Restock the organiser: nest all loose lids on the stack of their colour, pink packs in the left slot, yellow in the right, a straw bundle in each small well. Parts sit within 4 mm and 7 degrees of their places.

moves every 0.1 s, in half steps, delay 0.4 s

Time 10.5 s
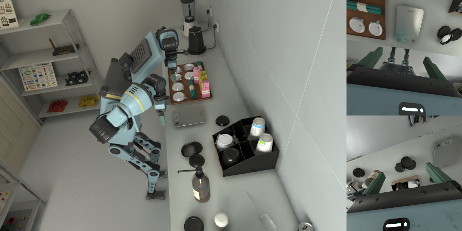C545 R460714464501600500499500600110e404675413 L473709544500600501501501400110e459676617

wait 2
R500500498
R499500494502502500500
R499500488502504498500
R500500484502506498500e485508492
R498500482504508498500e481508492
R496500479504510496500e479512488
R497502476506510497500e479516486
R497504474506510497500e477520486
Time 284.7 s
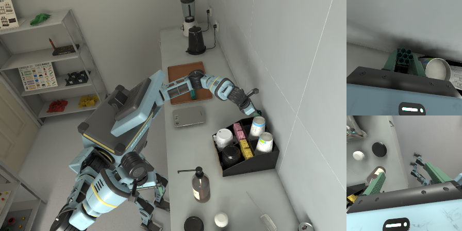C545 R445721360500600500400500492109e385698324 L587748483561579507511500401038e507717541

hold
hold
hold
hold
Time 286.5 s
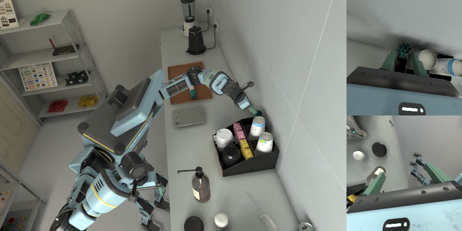C545 R445721360500600500400500492109e385698324 L577734483559580507511500401045e505710543

L375512501492494535500e490500521
L373510501492494535513e488496521
L373510503494492534500e483488526
L375510503496492534500e481482526
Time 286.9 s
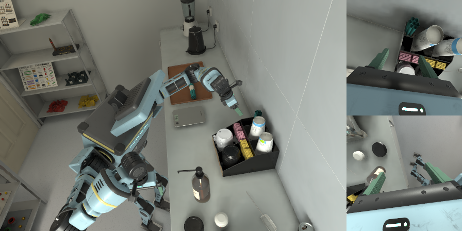C545 R445721360500600500400500492109e385698324 L555733483544589505515498401083e503709548

L387508502497494532500e484484520
L401508502497494528500
L432506501496496520500
L458504500497498514500
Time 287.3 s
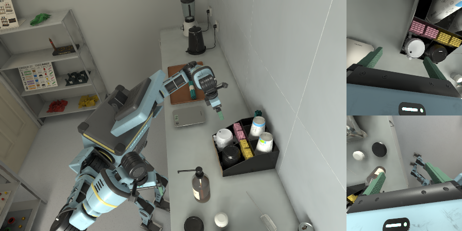C545 R445721360499600500400500492109e385698324 L528735484522598502520498402110e500708554

L478502500
L492500499
hold
hold
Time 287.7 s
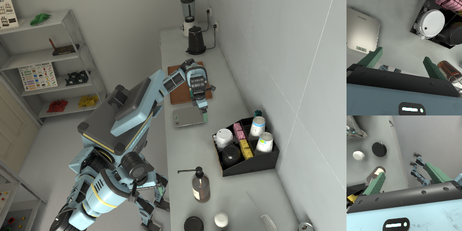C545 R445721360500600500400500492109e385698324 L507736485504600501524500403110e497706557

hold
B498504504
B496510512
B493517520
B489523527
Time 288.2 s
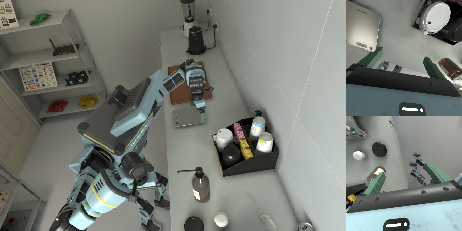C545 R445721360500600500400500492109e385698324 L505736484500600500524500403110e497706558

B487528532
B485531536
B485533538
B485533539
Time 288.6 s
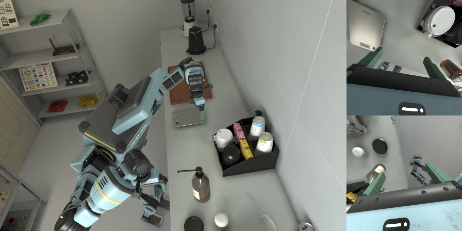C545 R448721365500600501401500489109e389698328 L504736492500600500528500404110e494706565

B486531537
B487527533
B489523527
B492517520
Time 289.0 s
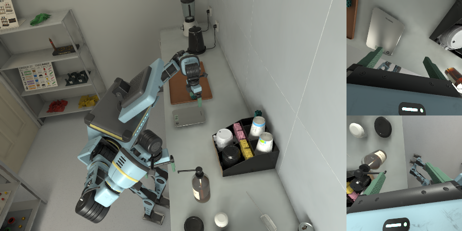C545 R458721387499600500402500478109e404698343 L500736519500600500538500407110e482706590

B495511512
B498505506
B501504505
B501509510
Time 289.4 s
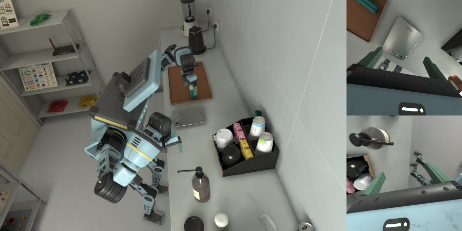C545 R465721409499600500405499468109e416698359 L494736544500600500547499412110e469706613

B501516517
B501523524
B501528529
B501532533
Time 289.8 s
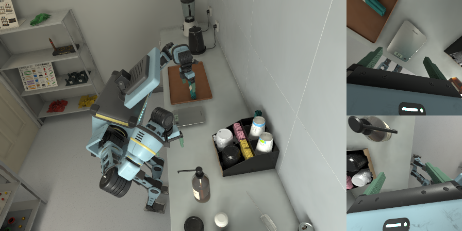C545 R467721414500600500406500466109e419698363 L492736550501600500549500413110e465706619

B501534535
B501535536
B500534535
B500531533
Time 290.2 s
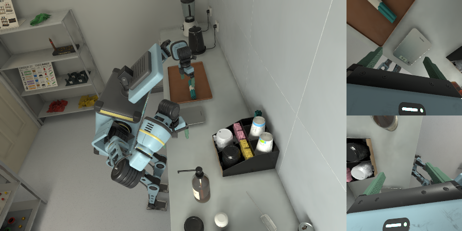C545 R475721428500600500408500460109e430698375 L491736566500600500555500417110e459706633

B501528530
B501523525
B501518519
B501511512
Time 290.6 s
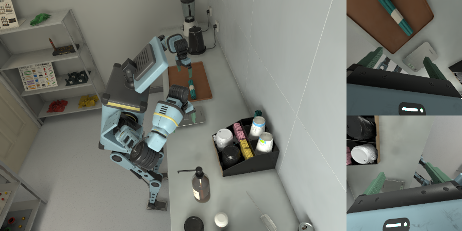C545 R485721453499600500413499450109e446698395 L486736592500600500564500423110e447706654

B500505505
hold
hold
hold
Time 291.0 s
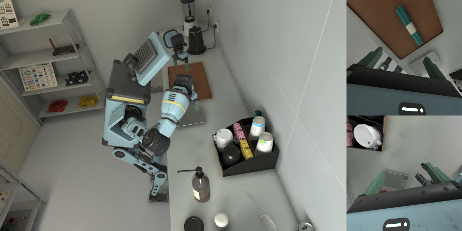C545 R490721472499600500417499444109e456698410 L480736610500600500569500428110e437706669

hold
R503504512502494500500 L499500508
R505512525506486501500 L497498512
R509522543510474499500
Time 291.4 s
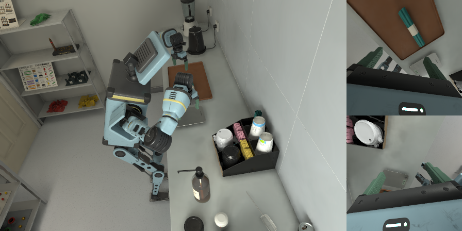C545 R490721473499600500418500443109e457698412 L479736611500600500570500429110e436706671

R516530562514462497500
R518536580516452498500
R519542590519446496500
R518544596521444494500
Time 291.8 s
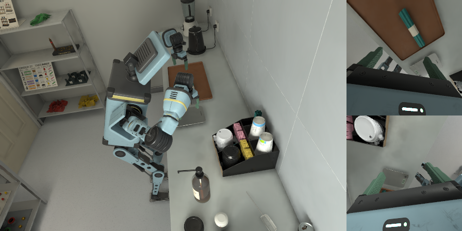C545 R491722476499600502421501439109e458698413 L479736612500600500570500429110e435707671

R514544596523444492497e540522536
R512542596523444488496e538520540
R510542596524444486500
R510544596522446484497
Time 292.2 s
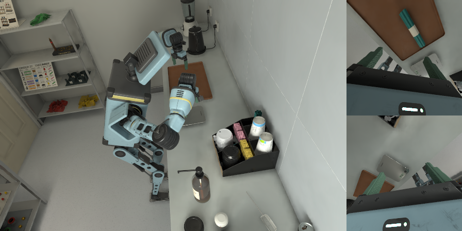C545 R495730492499599513446510416109e466701419 L479736613500600500570500429110e435707671

R510540598522446482500
R506542595522446480497
R504542595524448478500
R504542595525450476497
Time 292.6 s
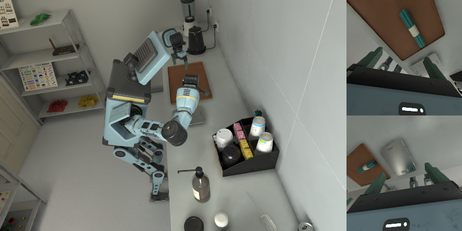C545 R498740513497596528487527405105e475707427 L479736613500600500570500429110e435707671

R502542593523450476500
R500542591523450472497e521540548
R498542590523452470500
R493542588523454468497
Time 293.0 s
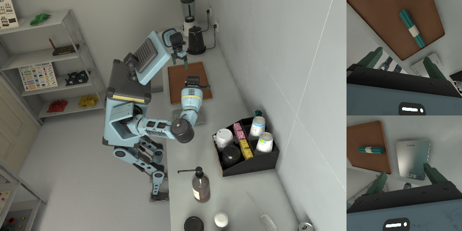C545 R499749534497591542529541414099e483716438 L479736613500600500570500429110e435707671

R491542584523456468500
R489540581524456466497
R488540579524456464500
R489542581524458462497
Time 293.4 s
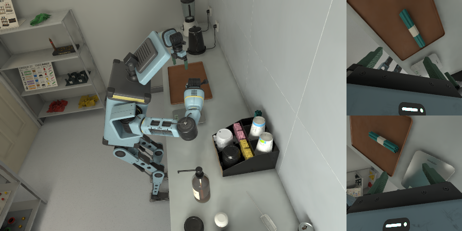C545 R500758554496583555567544440093e489725449 L479736613500600500570500429110e435707671

R493540582524460462500
R498534576522466464497e497536548
R501530566519472468500e495530544
R503522547514480477497
